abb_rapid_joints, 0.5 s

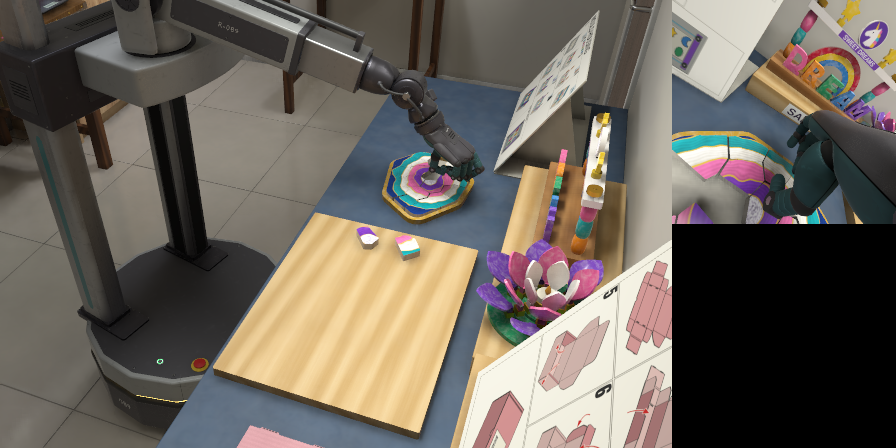R joints -17 74 109 -9 -37 18, 699 202 847, 0 3 -100, 100 9 0, 22, tips 16 20 106, 17 76 105, 7 36 87, -8 31 78, -18 33 70. Torso joints 709. Base. Camera 1160 -957 1682, -44 65 -62, 83 56 0
MoveAbsJ [-17.4,73.9,109.4,-9.4,-37.4,18.2], vmax, fine, tool0;
g_MoveTo 21.6;
Set_thumb [16.4,19.7,105.5];
Set_index [16.5,76.2,105.5];
Set_middle [6.7,36.4,86.7];
Set_ring [-8.2,31.0,77.9];
Set_little [-18.2,32.5,69.9];
Set_torso [709.5];
Set_base [0.0,0.0,0.0];

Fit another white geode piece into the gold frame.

MoveAbsJ [-18.0,74.8,125.6,-34.4,-55.5,67.9], vmax, fine, tool0;
Set_thumb [16.3,19.6,105.5];
Set_middle [6.7,36.5,86.5];
Set_ring [-8.2,30.2,76.8];
Set_little [-18.1,32.6,70.5];
